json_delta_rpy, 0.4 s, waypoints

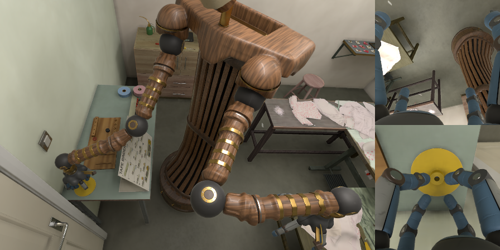R 778 -258 71, 0 0 -100, 100 3 0, 44, tips 0 -32 179, 32 0 179, 0 32 179, -32 0 179. L 218 691 473, 0 0 -100, 94 -34 0, 195, tips 0 110 179, 110 0 179, 0 -110 179, -110 0 179. Base. Camera 734 451 1339, -48 -38 -79, -71 70 10

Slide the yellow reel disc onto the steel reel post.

{"right": {"position": {"x": 0.0, "y": -2.2, "z": -49.5}, "rotation": {"roll": 0.0, "pitch": 0.2, "yaw": 0.0}, "thumb": {"thumb_x": 0.0, "thumb_y": 0.6, "thumb_z": 0.1}, "index": {"index_x": -0.1, "index_y": 0.0, "index_z": 0.0}, "middle": {"middle_x": 0.0, "middle_y": -0.1, "middle_z": 0.0}, "ring": {"ring_x": 0.1, "ring_y": 0.0, "ring_z": 0.0}}, "left": {"position": {"x": 0.2, "y": -0.4, "z": 0.2}, "rotation": {"roll": 0.1, "pitch": 0.0, "yaw": 0.0}}, "base": {"forward": 0.0, "left": -0.1, "turn_left": 0.0}}
